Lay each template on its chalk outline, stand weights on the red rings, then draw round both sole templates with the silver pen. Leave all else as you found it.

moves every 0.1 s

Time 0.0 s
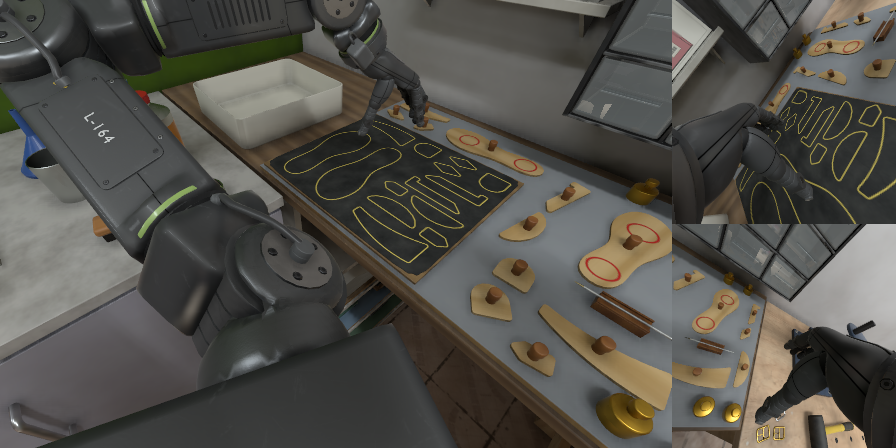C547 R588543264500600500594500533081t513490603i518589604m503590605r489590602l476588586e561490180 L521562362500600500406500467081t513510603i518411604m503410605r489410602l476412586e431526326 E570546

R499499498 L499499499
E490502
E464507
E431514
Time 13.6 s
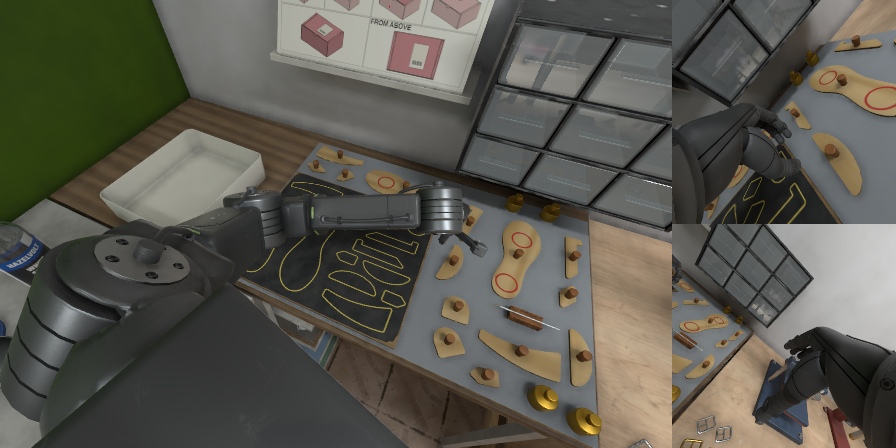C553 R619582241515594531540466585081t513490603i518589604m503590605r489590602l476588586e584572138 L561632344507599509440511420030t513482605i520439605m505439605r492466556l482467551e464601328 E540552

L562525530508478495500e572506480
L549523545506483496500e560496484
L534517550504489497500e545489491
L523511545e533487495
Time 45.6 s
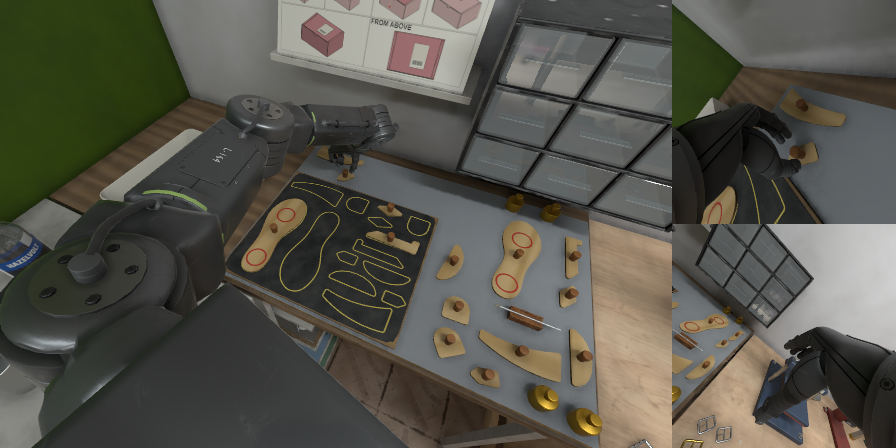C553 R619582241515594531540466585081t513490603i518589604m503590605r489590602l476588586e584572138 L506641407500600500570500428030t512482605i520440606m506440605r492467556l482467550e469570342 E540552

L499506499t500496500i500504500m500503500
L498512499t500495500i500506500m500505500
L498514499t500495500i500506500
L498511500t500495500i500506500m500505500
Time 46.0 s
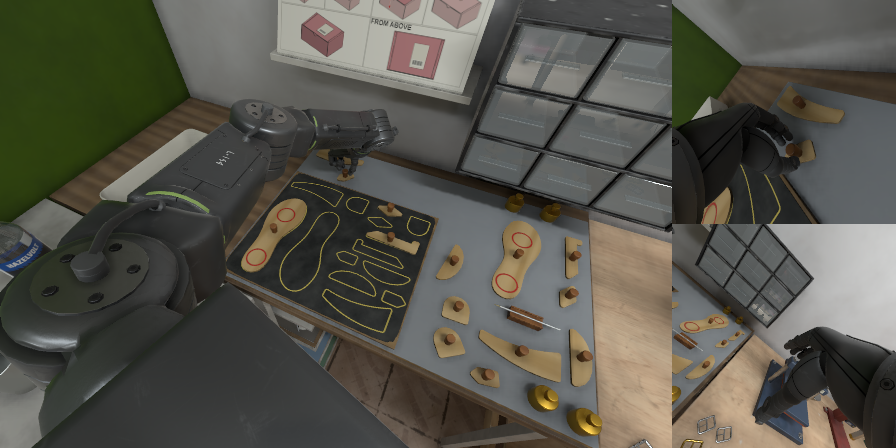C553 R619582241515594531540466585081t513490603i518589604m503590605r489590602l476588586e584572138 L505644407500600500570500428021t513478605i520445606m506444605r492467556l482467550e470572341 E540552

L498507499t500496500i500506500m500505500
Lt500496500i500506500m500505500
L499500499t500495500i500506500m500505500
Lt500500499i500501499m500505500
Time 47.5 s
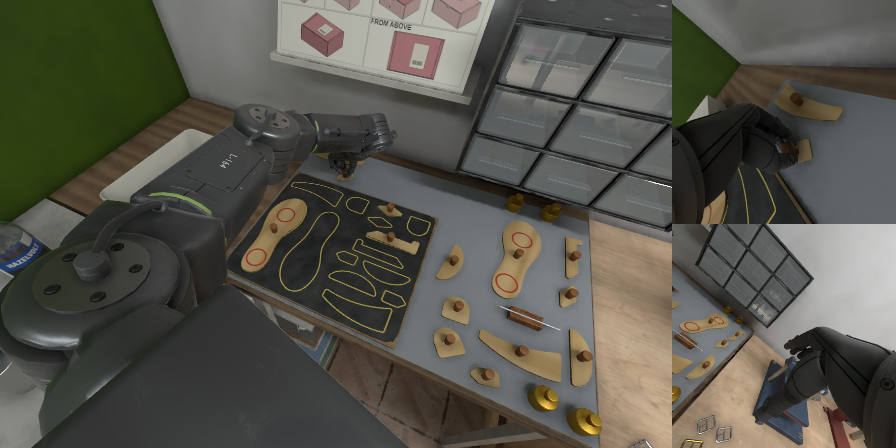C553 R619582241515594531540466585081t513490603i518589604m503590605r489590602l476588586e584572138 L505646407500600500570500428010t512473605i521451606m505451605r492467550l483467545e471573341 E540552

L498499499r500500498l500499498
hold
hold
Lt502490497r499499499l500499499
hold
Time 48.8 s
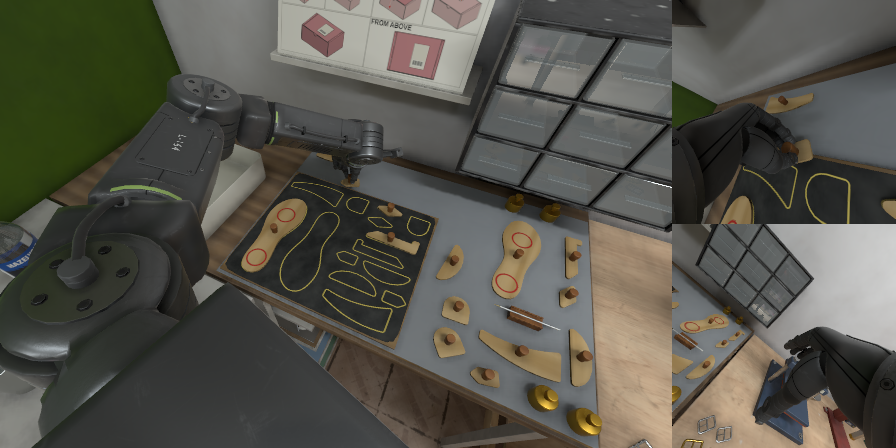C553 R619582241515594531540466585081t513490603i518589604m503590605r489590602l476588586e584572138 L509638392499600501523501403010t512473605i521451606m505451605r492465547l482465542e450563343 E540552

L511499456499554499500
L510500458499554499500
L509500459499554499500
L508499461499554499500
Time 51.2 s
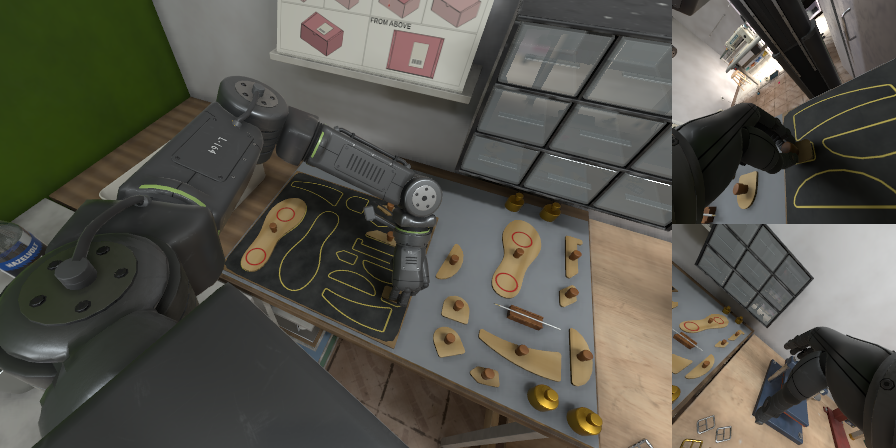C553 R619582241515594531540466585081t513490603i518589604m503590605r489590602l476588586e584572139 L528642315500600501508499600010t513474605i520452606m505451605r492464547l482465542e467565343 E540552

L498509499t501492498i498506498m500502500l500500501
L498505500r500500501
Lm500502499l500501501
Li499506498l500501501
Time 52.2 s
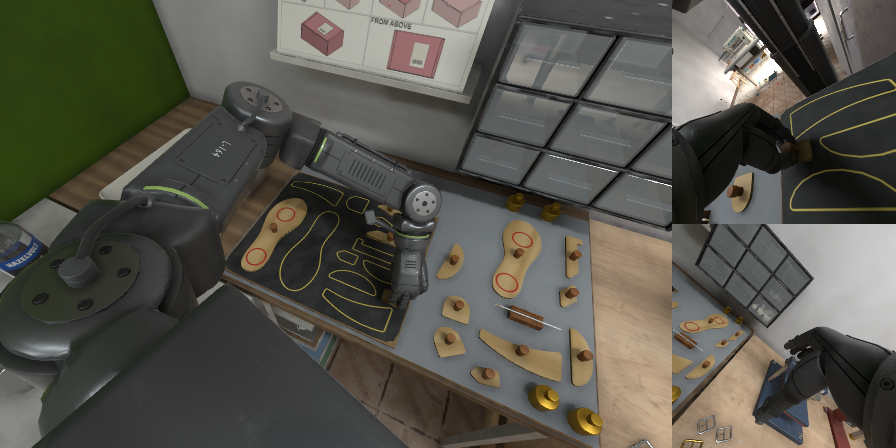C553 R619582241515594531540466585081t513490603i518589604m503590605r489590602l476588586e584572139 L528644314500600500509500600010t513474605i520451606m505451605r492464548l482466544e468566343 E540552

L500499499500504500500
L500500499500505500500
L499501500
L499502500
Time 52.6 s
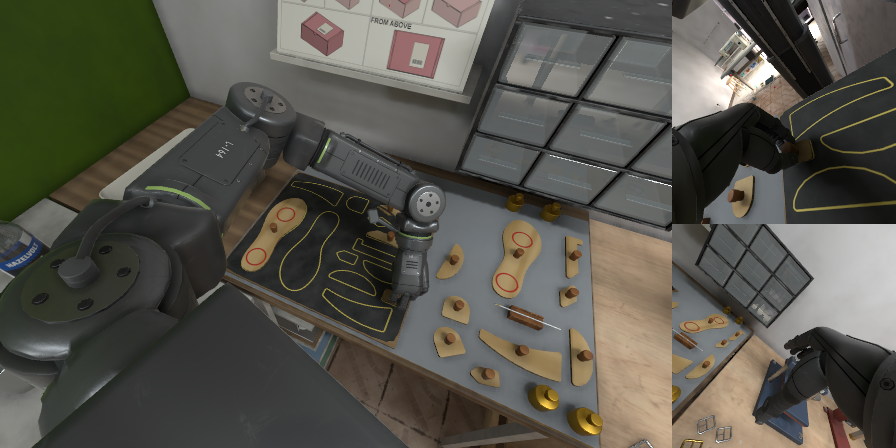C553 R619582241515594531540466585081t513490603i518589604m503590605r489590602l476588586e584572139 L528644314500600500514500599010t513474605i520451606m505451605r492464548l482466544e469566342 E540552

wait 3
Lt500496499i499503499m500501500
Lt500499500i500500501m500501500
Lt500501500i500499500m500499500
Lt500502500i500499500m500498500
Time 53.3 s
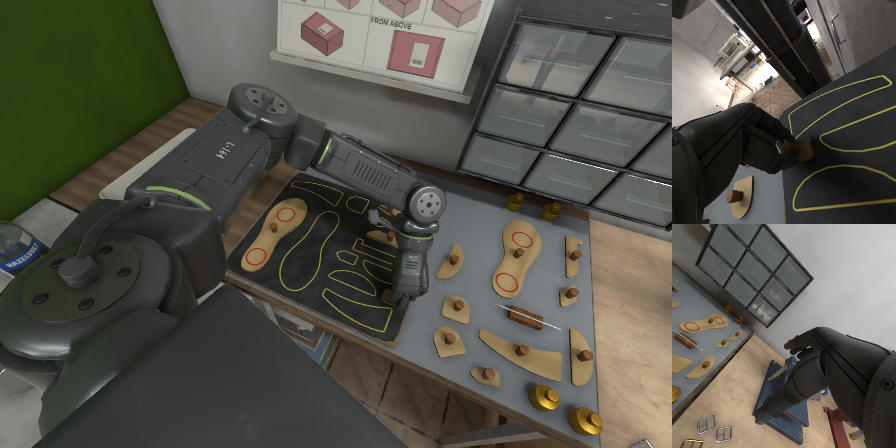C553 R619582241515594531540466585081t513490603i518589604m503590605r489590602l476588586e584572139 L528644314500600500515500599012t512475605i520450607m505450605r492464548l482466544e470567342 E540552

Lt500502500i500498499m500497500
Lt500503500i500497500m500497500
Lt500507500i500490499m500492500r500501502l500501502
Li500490499m500492500r500502503l501502503
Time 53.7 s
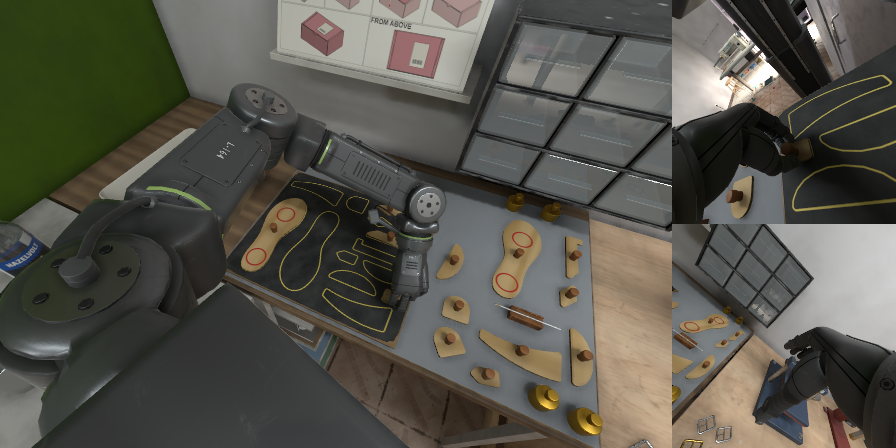C553 R619582241515594531540466585081t513490603i518589604m503590605r489590602l476588586e584572139 L528644314500600500515500599020t512479605i520446606m505446605r492465549l482466544e470567342 E540552

Lt500504499r500501502l501501504
Li500497500m500497500r500500502
Lt501500500r500500502l500500502
hold
Lr500500502l500500502
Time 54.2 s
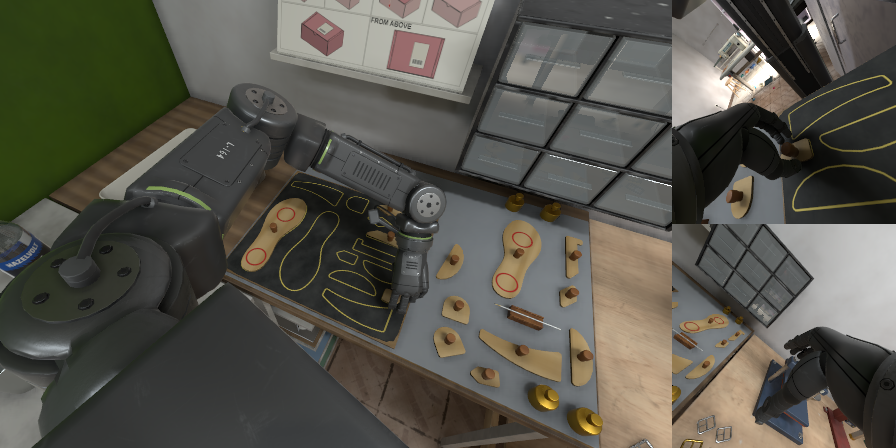C553 R619582241515594531540466585081t513490603i518589604m503590605r489590602l476588586e584572139 L528644314500600500515500599031t513483605i520439606m505439605r492466553l482467549e470567342 E540552

hold
L498498500r500500502
L498495499
L499490499e500492501
L499483500
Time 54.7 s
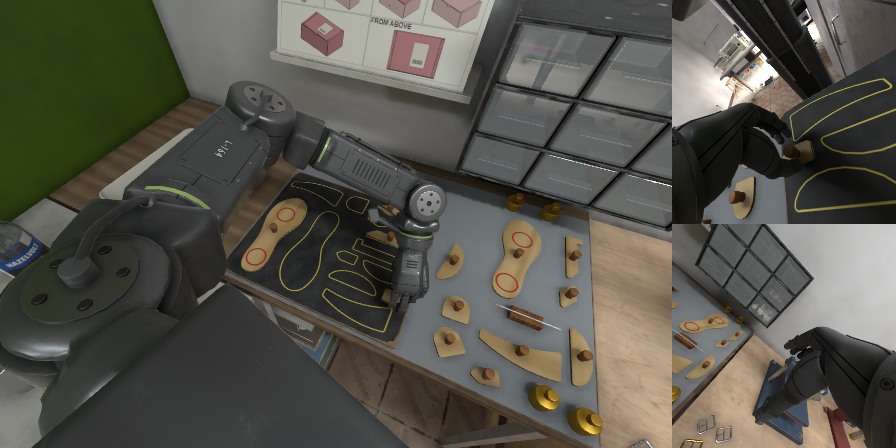C553 R619582241515594531540466585081t513490603i518589604m503590605r489590602l476588586e584572138 L528642314500600500515500599031t513483605i520439606m505439605r492466555l482467550e469566342 E540552

L508479492500496500500
L523479478500489500500
L541484462500480500500e525495497
L554492451500472500500e535498494
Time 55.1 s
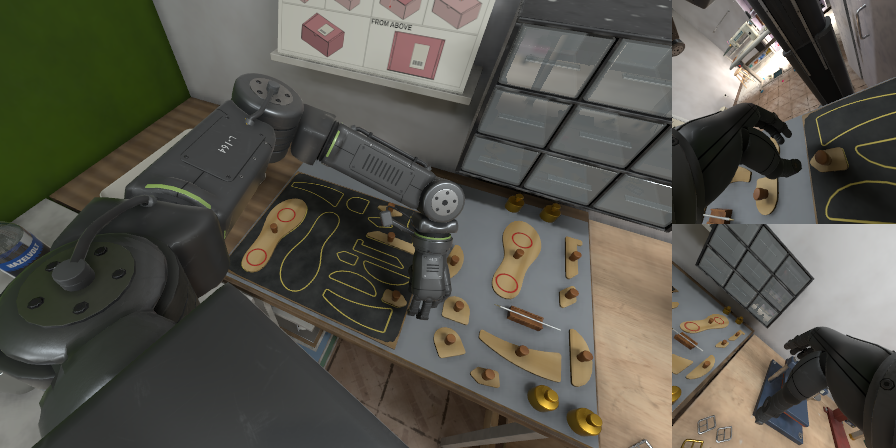C553 R619582241515594531540466585081t513490603i518589604m503590605r489590602l476588586e585572138 L537636306499600501501499600031t513483605i520439606m505439605r492466555l482467550e473563342 E540552

L554503451499472500500e539503491
L544514459499477499500
L528517473499486499500
L513512486
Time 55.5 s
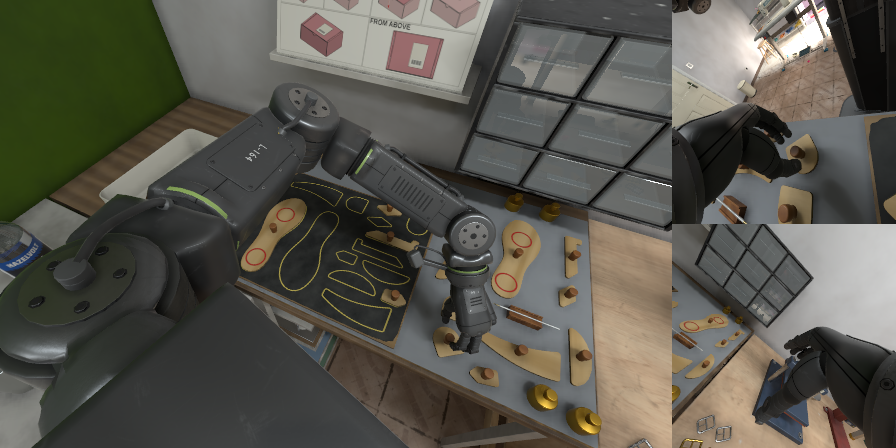C553 R619582241514594531540466585081t513490603i518589604m503590605r489590602l476588586e584572139 L551640294499600500476500597031t513483605i520439606m505439605r492466555l482467550e484565340 E540552

hold
hold
hold
hold
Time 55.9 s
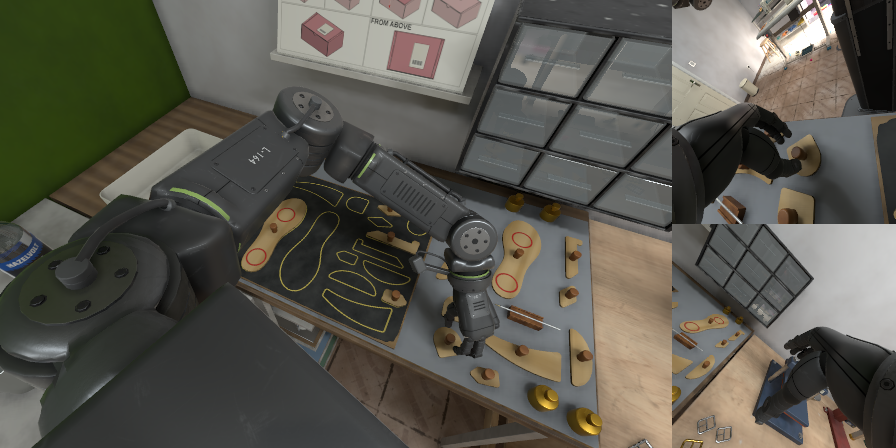C553 R619582241515594531540466585081t513490603i518589604m503590605r489590602l476588586e584572139 L552641293500600500475500597031t513483605i520439606m505439605r492466555l482467550e486566339 E540552

hold
L499500500
L498504500t500494500i499506500m500505500
L498510500
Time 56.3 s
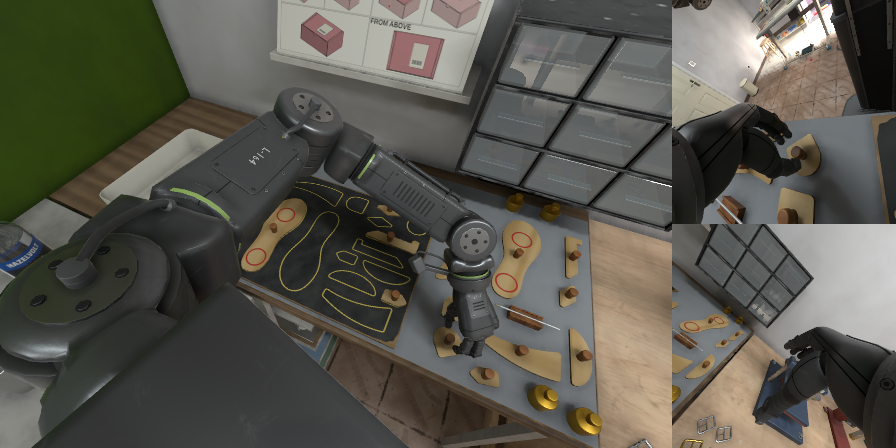C553 R619582241515594531540466585081t513490603i518589604m503590605r489590602l476588586e584572139 L552641293500600500475500597026t513480605i520442606m505442605r492466555l482467550e486566339 E540552

L498514500t500494500i500506500m500505500
L498513500t500495500i500506500m500505500
L498509500t500495500i500506500m500505500
Lt500495500i500506500m500505500
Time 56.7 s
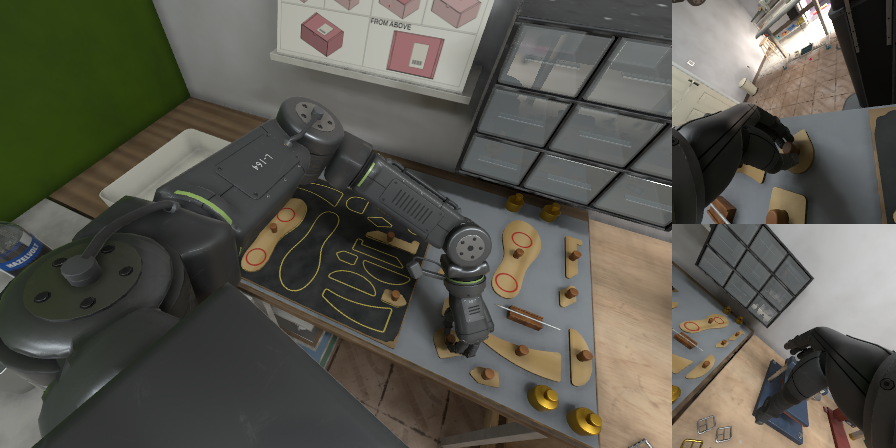C553 R619582241515594531540466585081t513490603i518589604m503590605r489590602l476588586e584572139 L551646293499600500475500597013t513474605i520449606m505448605r492466555l482467550e486569338 E540552

Lt500494500i500507500m500505500
L499500500t500499499i500501499m500505499
Lt500494498i499504498m500502499
Lt501489497i499505498m500503498r500500499l500500498
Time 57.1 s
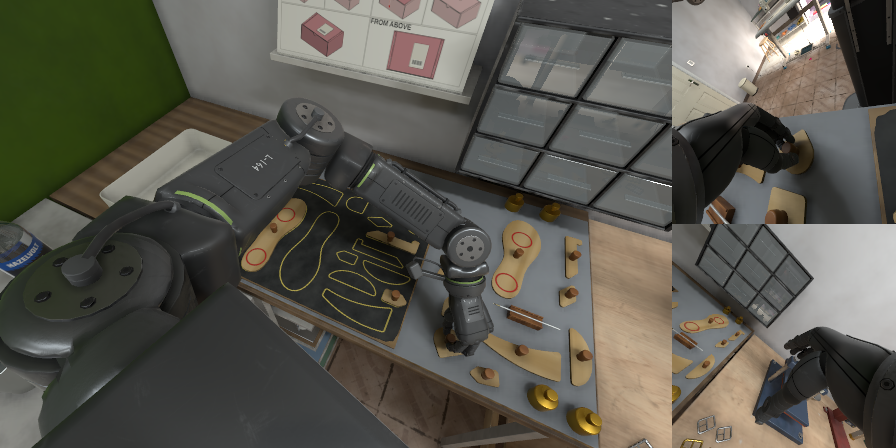C553 R619582241515594531540466585081t513490603i518589604m503590605r489590602l476588586e584572139 L552646293500600500475500597010t513473605i520450606m505450605r492466555l482467550e486570338 E540552

Lt501489497r500500498l501500498
Lt500491498m500502499
Lr500500498l501500498
Lr500500498
Lr500500498l500500498
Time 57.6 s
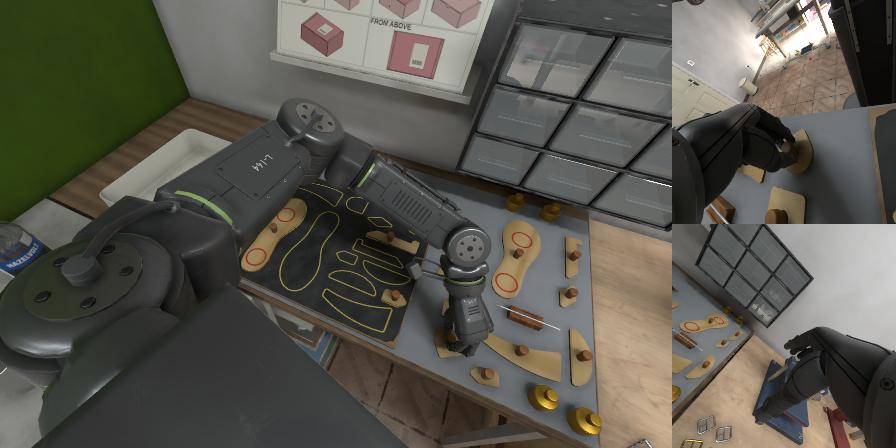C553 R619582241515594531540466585081t513490603i518589604m503590605r489590602l476588586e584572139 L552646293500600500475500597010t513473605i521450606m505450605r492466552l483467547e486570338 E540552

Lt501491497m500503498r500500498l500500498
Lr500500498
Ll500499499
Lm500504499r500499498l500499499
L498500500i498506498
Ll500499499
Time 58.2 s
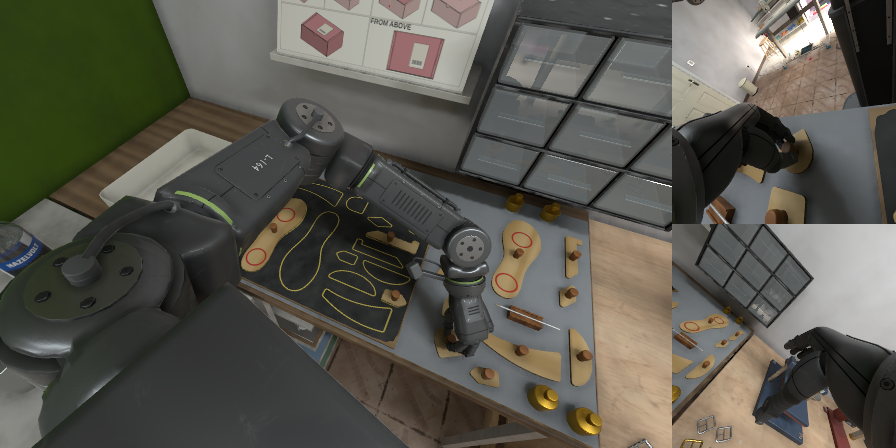C553 R619582241515594531540466585081t513490603i518589604m503590605r489590602l476588586e584572139 L551646293500600500475500597010t513473605i520450606m505450605r492465549l482466544e486570338 E540552

Lr499499499
Lt502490497l500499499
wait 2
L498489507501496500500m500504498
L498479515501490500500r500499499
L498474530500477500500l500500499e474476512
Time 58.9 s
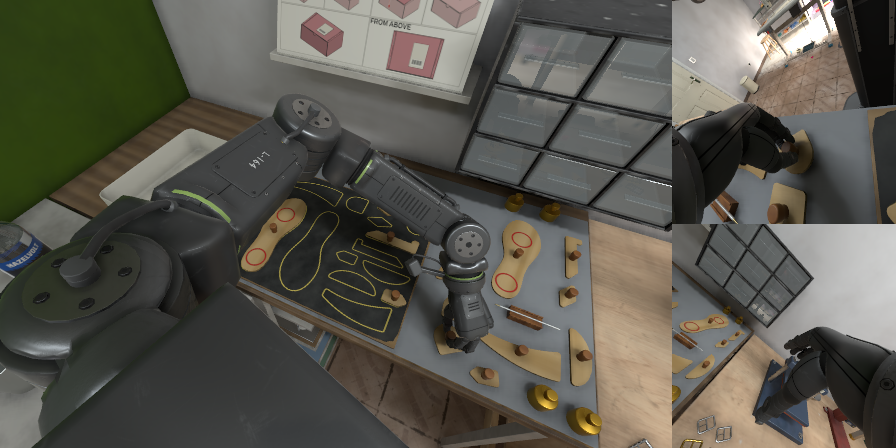C553 R619582241514594531540466585081t513490603i518589604m503590605r489590602l476588586e584572139 L551643295499600500471499596010t513473605i520450606m505450605r491464548l482465544e484568339 E540552

L497479541500464500500e468477512
L496487547500455500500e466475511
L496493546500451500500e471475508
L496496543500450499500e477471506
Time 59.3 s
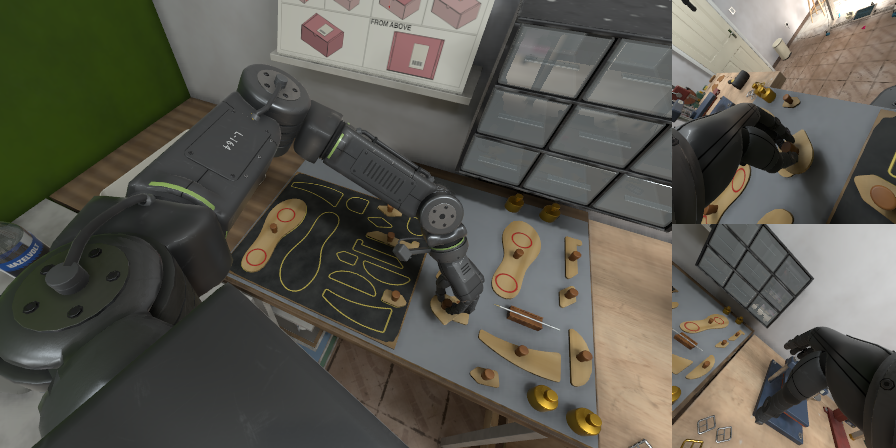C553 R619582241515594531540466585081t513490603i518589604m503590605r489590602l476588586e584572138 L551638309499600500432499573010t513473605i520450606m505450605r491464547l481465543e474559343 E540552

Re501501501 L497498541500450499500e481479504
Re501501500 L497499539500450500500e479492503
L498499537499451500500e474509502
Re501498500 L497499537500450500500
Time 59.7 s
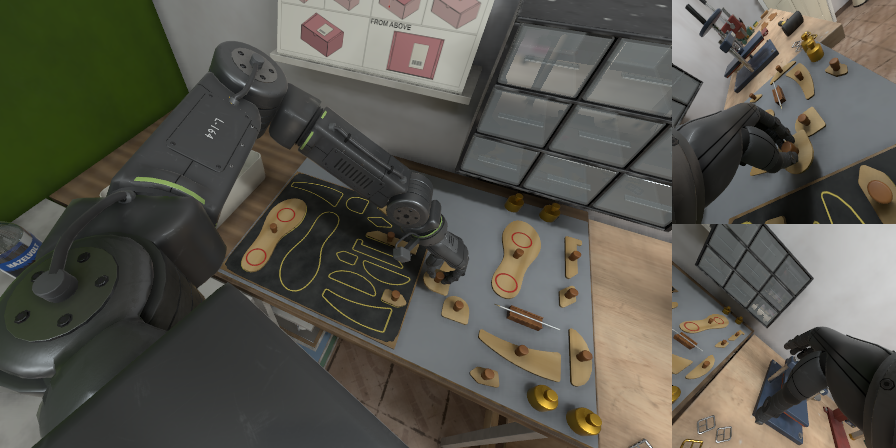C553 R619582241515594531540466585081t513490603i518589604m503590605r489590602l476588586e584572139 L550638323499600500403499524010t513473605i520450606m505450605r491464547l481465543e466555344 E540552

L498499539501449499500
L498499540501448499500
L498500541501448499500
L497500542501449500500
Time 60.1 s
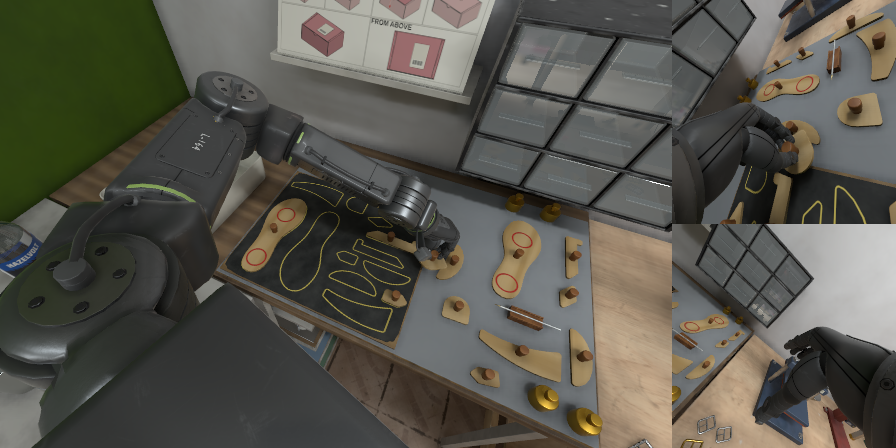C553 R619582241515594531540466585081t513490603i518589604m503590605r489590602l476588586e585571138 L550637336500600499406500466010t513473605i520450606m505450605r491464547l481465543e460564343 E540552

L497500543501449500500e509516497
L497501545501449500500e517513497
L497503546501450500500e523506498
L496508545501456501500e525507497
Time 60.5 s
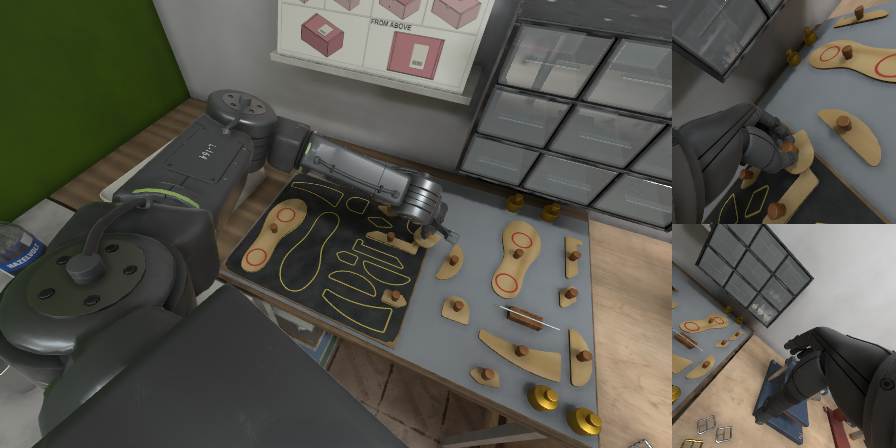C553 R619582241515594531540466585081t513490603i518589604m503590605r489590602l476588586e584571138 L550638351501600499440500420010t513473605i520450606m505450605r491464547l481465543e464569342 E540552

L496513541501465501500e523506497
L497515527501478501500e517510496
L498515514e511508497
L498512504
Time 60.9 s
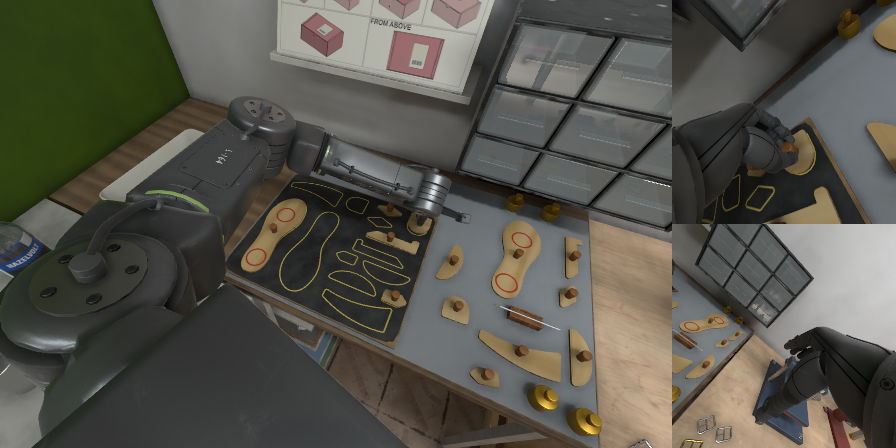C553 R619582241515594531540466585081t513490603i518589604m503590605r489590602l476588586e584571138 L549642362501600500468500405010t513473605i520450606m505450605r491464547l481465543e469571341 E540552

L498509500500499500500
L498505499
hold
hold
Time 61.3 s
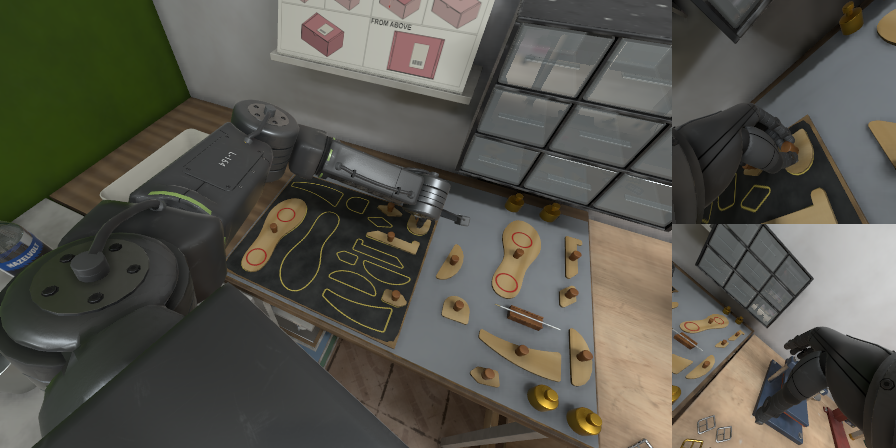C553 R619582241515594531540466585081t513490603i518589604m503590605r489590602l476588586e584571139 L549644362501600500468501405010t513472605i520450606m505450605r491464547l481465543e470572341 E540552

hold
L498501500
L498499499
L498499499500501500500
L498500499500502500500
L498500499500503500500
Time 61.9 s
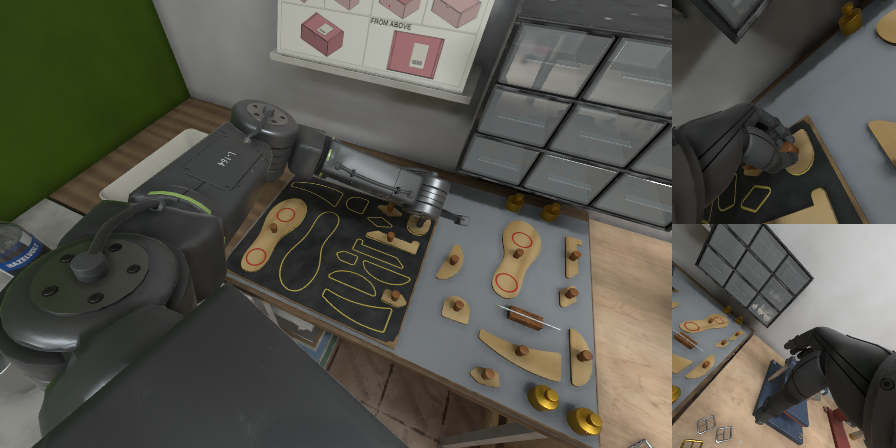C553 R619582241515594531540466585081t513490603i518589604m503590605r489590602l476588586e584571138 L549644362501600500468501405010t513473605i520450606m505450605r491464547l481465543e470572341 E540552

L497500499500503500500
L498501499
L498503499
hold
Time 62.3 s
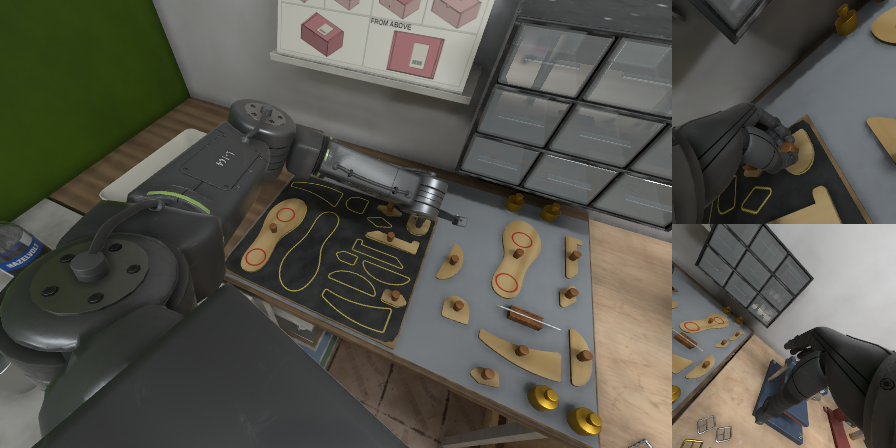C553 R619582241515594531540466585081t513490603i518589604m503590605r489590602l476588586e584571138 L549644362501600501465501406010t514472605i520450606m505450605r491464547l481465543e469572341 E540552

hold
hold
L499500500500500500500
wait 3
L499499500
Lt500490497i499507497m500503499
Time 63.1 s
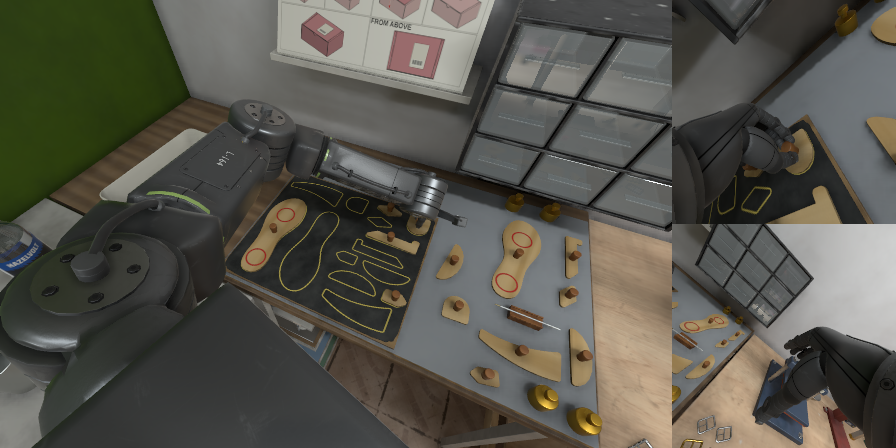C553 R619582241515594531540466585081t513490603i518589604m503590605r489590602l476588586e584571139 L549644362501600501465501406010t514472605i520450606m505450605r491464547l481465543e469572341 E540552

hold
hold
L499500499t500493498i499505498m500502499
L499501499t500498500i500501500m500501500
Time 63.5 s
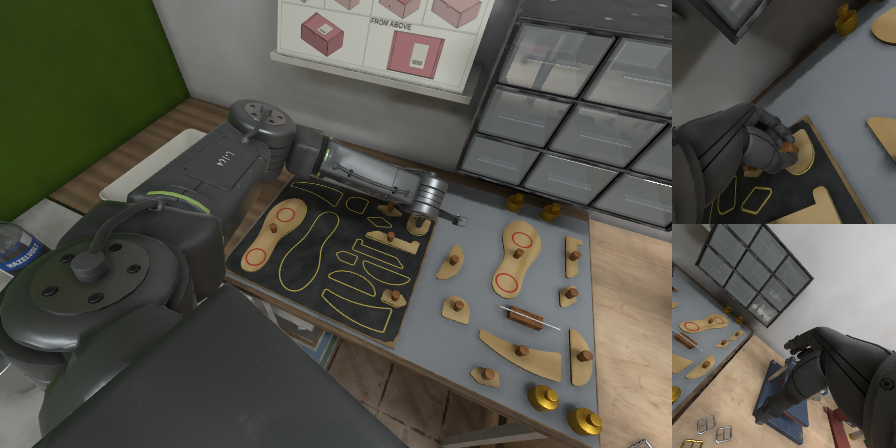C553 R619582241515594531540466585081t513490603i518589604m503590605r489590602l476588586e584571138 L549644362501600501465501406010t513473605i521450605m505450605r491464547l481465543e469572341 E540552

L498502499t500501500i500499500m500499500
L498502499t501501500i500498500m500499500
Lt501502500i499498500m500498500
Lt500502500i499498500m500497500
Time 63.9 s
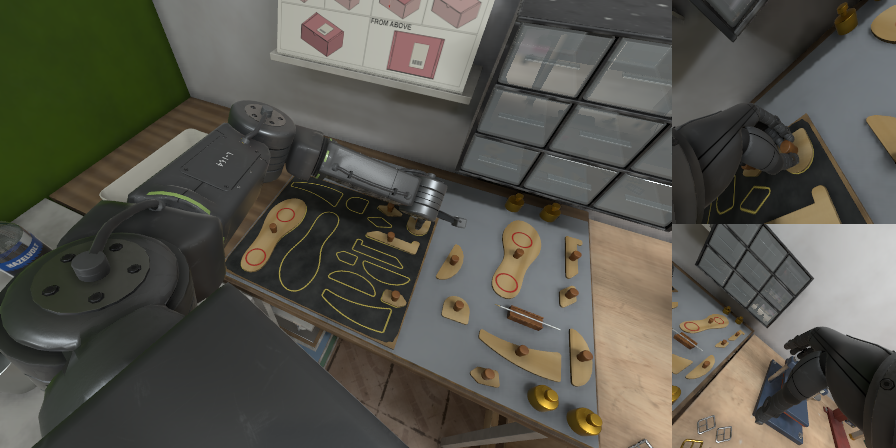C553 R619582241515594531540466585081t513490603i518589604m503590605r489590602l476588586e584571138 L549645362501600501465501406015t514475605i520448606m505448605r491464547l481465543e469572341 E540552

Lt500506500i500493500m500494500r500500501l500500501
Lt499507500i500492500m500492500r500502503l500501503
Lr500502506
Lr500501503l501502504
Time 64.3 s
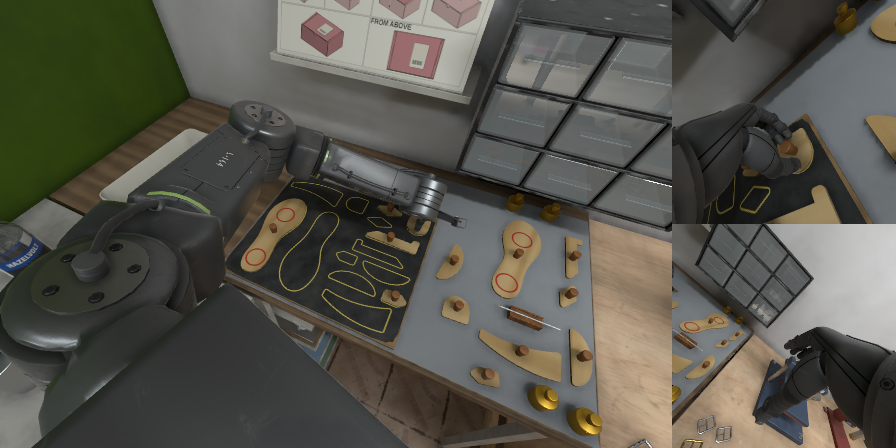C553 R619582241515594531540466585081t513490603i518589604m503590605r489590602l476588586e584571138 L549645362501600501465501406029t513481605i520440606m505440605r491466551l481466545e469572341 E540552

Lr500500502l500500503
Lr500500502
Ll500500501
Ll501500501
Lr500500502
L499497500l501500501
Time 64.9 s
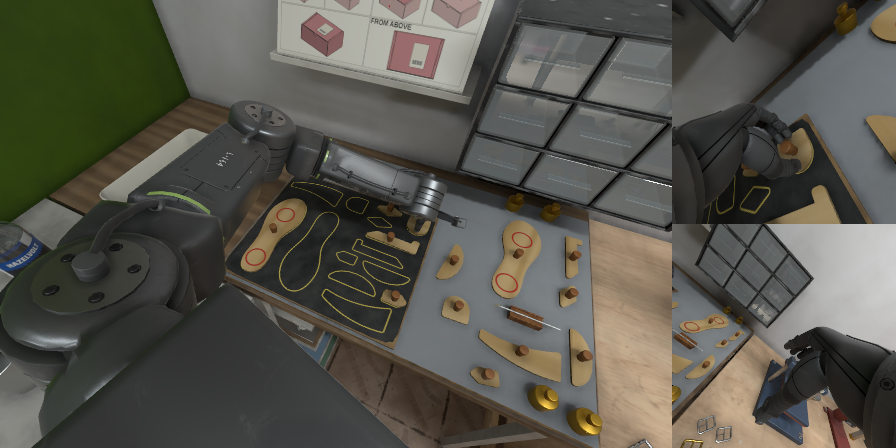C553 R619582241515594531540466585081t513490603i518589604m503590605r489590602l476588586e584571138 L549645362501600501465501406030t513482605i520439606m505439605r491466554l482466549e469572341 E540552

L499493500
L499485500r500501501
L502480496499501500500l500501501
L513477482499505500500
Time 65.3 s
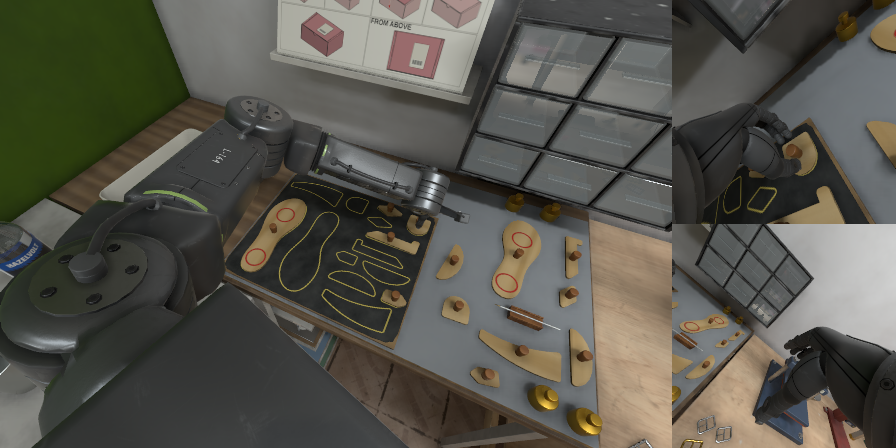C553 R619582241515594531540466585081t513490603i518589604m503590605r489590602l476588586e584571138 L549640361501600500465500406030t513482605i520439606m505439605r491466556l482467550e468570342 E540552

L527479466500509500500e520492499
L540485451500514500500e532495496
L547492442500518501500e540500492
L550497438500522501500e543503489
